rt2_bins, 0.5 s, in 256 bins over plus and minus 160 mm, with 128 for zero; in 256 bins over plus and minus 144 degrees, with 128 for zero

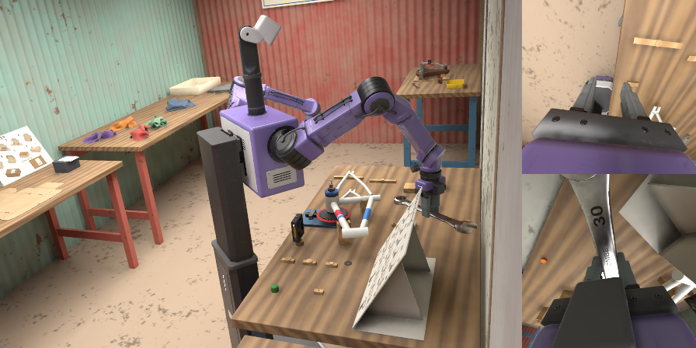R 498 -352 143, -2 0 -100, -99 -11 2, 31. L 471 419 171, 0 0 -100, 65 -76 0, 44. Base. Camera -534 -1578 933, 32 88 -35, 92 -38 -13

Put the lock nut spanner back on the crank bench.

0 155 80 105 128 128 93 198 128 128 128 128 128 128 135 128 128 128
